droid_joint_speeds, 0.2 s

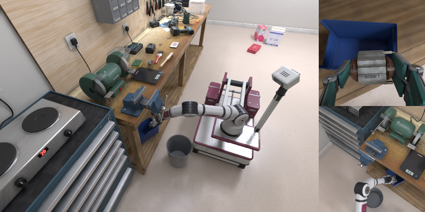R joints 54 65 -35 95 -104 -7 -24, 427 -657 215, -22 -50 -84, -91 41 0, 66. Torso joints 8. Camera 1288 -194 1428, -64 -29 -71, -38 92 -3

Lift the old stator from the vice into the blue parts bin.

[0.12, 0.64, -0.54, -0.99, -0.55, -0.85, 0.74, 0.53, -0.002]
